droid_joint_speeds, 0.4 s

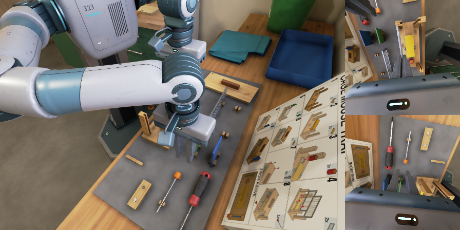R joints 94 21 -90 75 -87 91 -57, 710 -108 909, 0 0 -100, -93 -35 0, 22. L joints 119 15 -113 101 -64 72 7, 560 13 972, 0 0 -100, -93 -36 0, 4. Torso joints 618. Base. Camera 904 -269 1362, -55 38 -75, 63 78 -7

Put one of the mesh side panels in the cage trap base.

[0.00, 0.00, 0.00, 0.00, 0.00, 0.00, 0.00, 0.83, -0.03, -0.01, 0.00, 0.00, -0.01, -0.03, 0.00, 1.00, 0.000, 0.000, 0.000, 0.000]
